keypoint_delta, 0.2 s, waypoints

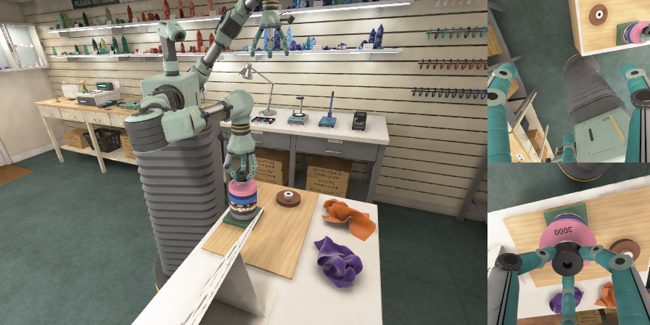R -18 409 744, 0 100 0, 92 0 40, 35, tips 0 -27 146, 21 12 147, -22 12 147. L 103 47 1089, 0 100 0, -8 0 -100, 142, tips 0 82 147, 71 -41 147, -71 -41 147. Base. Camera 604, -1 44 90, 100 3 0

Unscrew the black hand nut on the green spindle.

R499500500514499506487499494t500520491i470484482m531484482 L500500500501500501501500501 B500500500
